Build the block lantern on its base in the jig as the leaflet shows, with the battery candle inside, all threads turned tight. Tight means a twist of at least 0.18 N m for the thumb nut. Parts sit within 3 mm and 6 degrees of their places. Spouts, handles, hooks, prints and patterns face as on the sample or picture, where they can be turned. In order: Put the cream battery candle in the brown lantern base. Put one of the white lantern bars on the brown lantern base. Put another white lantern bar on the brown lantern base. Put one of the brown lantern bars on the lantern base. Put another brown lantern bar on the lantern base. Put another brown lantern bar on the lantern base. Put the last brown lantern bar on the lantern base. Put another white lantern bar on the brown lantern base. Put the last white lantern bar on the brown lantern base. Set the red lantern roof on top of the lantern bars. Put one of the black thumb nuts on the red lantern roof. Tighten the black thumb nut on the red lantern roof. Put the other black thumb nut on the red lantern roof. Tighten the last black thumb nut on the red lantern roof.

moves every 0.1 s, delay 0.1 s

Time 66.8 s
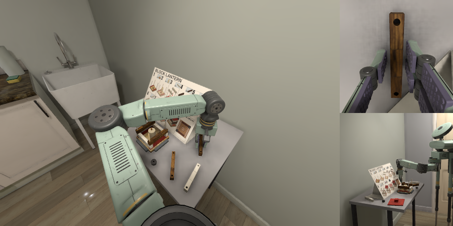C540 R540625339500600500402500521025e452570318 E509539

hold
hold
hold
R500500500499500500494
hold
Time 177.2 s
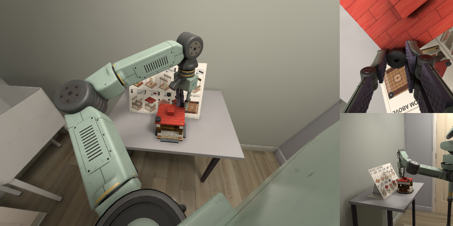C545 R516592356500600500432500573024e440555314 E470545

hold
hold
R500501500500499500510
R500501500500499500508
hold
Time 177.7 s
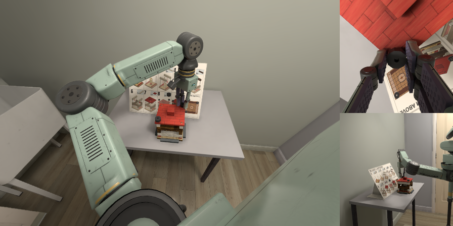C545 R516592356500600500437500577026e440556314 E470545

hold
R500499500500498500500
R500499500500487500500
R500500500500474500500
R500500500500459500500
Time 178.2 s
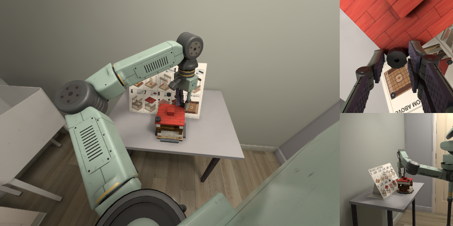C545 R516592356500600500428500569032e440556314 E470545

R500500500500448499500
R500500500500443500500
R500500500499442500500
R500499500500442500500
R500499500500442500500e500487493
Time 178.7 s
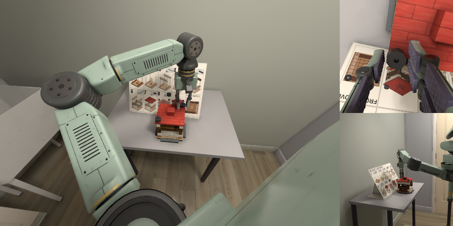C545 R516592356500600500404500472032e440546310 E470545

R500500500500442500500e500493496
R500500500500442500500e499500499
R500500500500442500500e499500499
R500500500500441500500e499502500
R500500500500441500500e499499499
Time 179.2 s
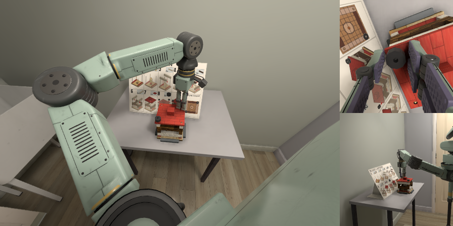C545 R516592356500600500464500407032e440544309 E470545

R500500500500441500500e499501500
R500500500500442500500e500499500
R500500500500441500500e500501501
R500500500500441500500e500500500
R500500500500441500500e500501500
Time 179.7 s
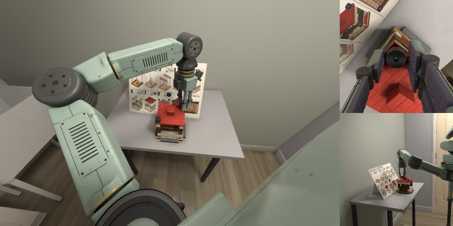C545 R516592356500600500571500430032e440545309 E470545

R500500500500443500500e501499500
R500500500500442500500e500500500
R500500500500441500500e500499500
R500500500500441500500e500501501
R500500500499441500500e501499500
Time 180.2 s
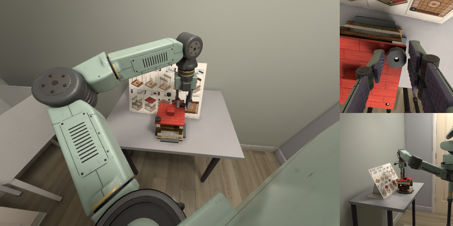C545 R516592356500600500599500514032e440544309 E470545

R500500500499443500500e501501501
R500500500500452500500e501503502
R500500500500463500500
R500501500500479500500
R500500500
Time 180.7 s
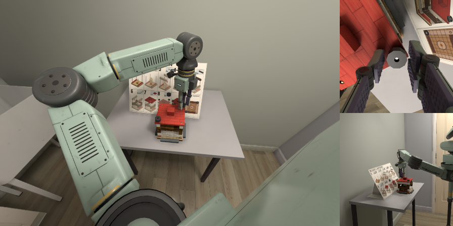C545 R516592356500600500556500583032e440544309 E470545

hold
hold
R500500500500500500487
hold
hold
hold
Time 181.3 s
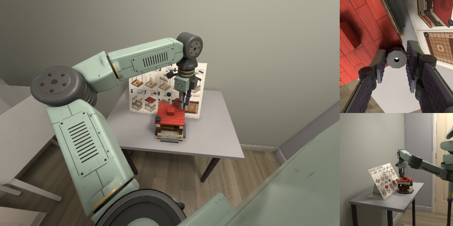C545 R516592356500600500553500585025e440544308 E470545

hold
hold
hold
R500500500500500500492
R500500500500506500500
R500500500500517500500
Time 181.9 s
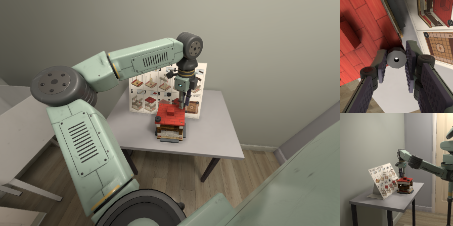C545 R516592356500600500553500585024e440544308 E470545

R500500500500531500500
R500500500500544500500e499518508
R500500500500552500500
R500500500500556500500
R500500500500555500500e500511505
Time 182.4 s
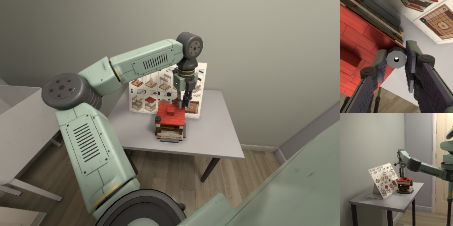C545 R516592356500600500592500540024e440550311 E470545

R500500500500555500500e500504502
R500500500500556500500e500502501
R500500500500555500500e499497498
R500500500500555500500
R500500500500557499500e499497498
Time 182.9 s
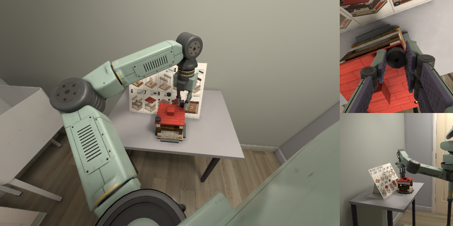C545 R516592356500600500584500446024e440553312 E470545

R500500500500556499500e499499499
R500500499500556499500
R500500499500556500500e500501500
R500500499500555500500
R500500499500556500500e500495498
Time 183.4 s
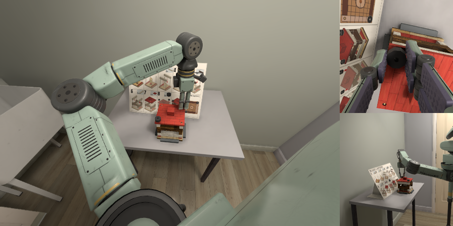C545 R516592356500600500500500400024e440553312 E470545

R500500500500556500500e500499500
R500500499500556500500e500499500
R500500499500557500500e500500500
R500500499500551500500
R500500499500540500500e500503501
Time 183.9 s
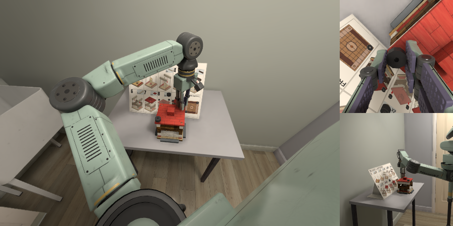C545 R516593356500600500417500445024e440553312 E470545

R499500499500526500500e500498499
hold
hold
R500500500500502500500
hold
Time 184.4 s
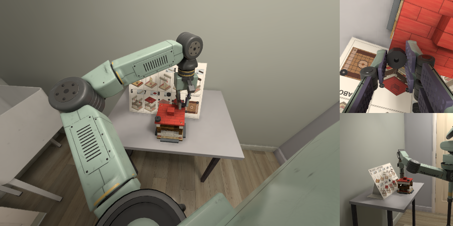C545 R516592356500600500402500481024e440552312 E470545

hold
R499500500500501500510
R499500500500501500509
hold
hold
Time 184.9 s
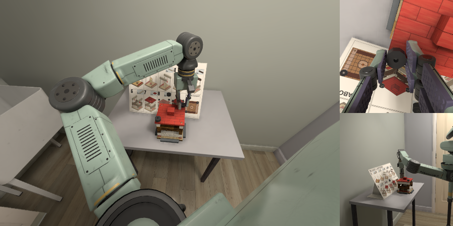C545 R516592356500600500402500482028e440553312 E470545

hold
hold
R500498500
R500493500
R500485500
R500475499
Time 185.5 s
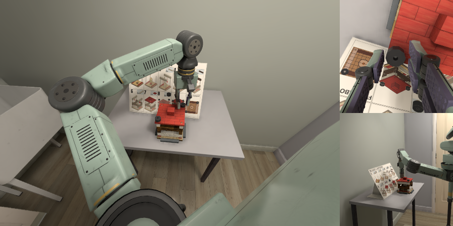C545 R516591356500600500402500483033e440552312 E470545

R501468500
R501466500
R500472500
R499481500
R500489500
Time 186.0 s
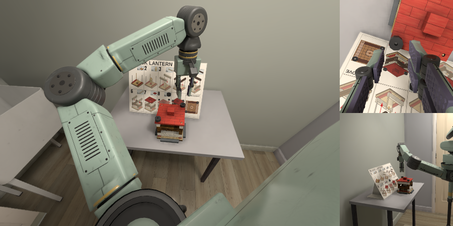C545 R516576356500600500402500482033e443545312 E470545

hold
hold
hold
hold
hold
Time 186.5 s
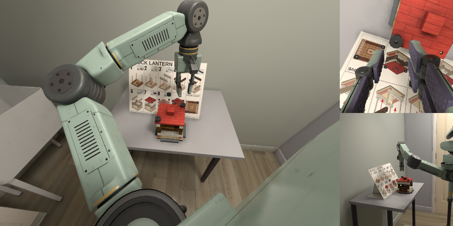C545 R516574356500600500402500483033e444544311 E470545

hold
hold
hold
hold
hold
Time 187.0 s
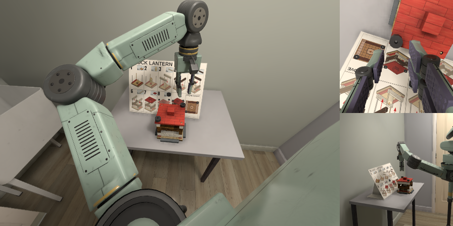C545 R516574356500600500402500482033e444544311 E470545

done
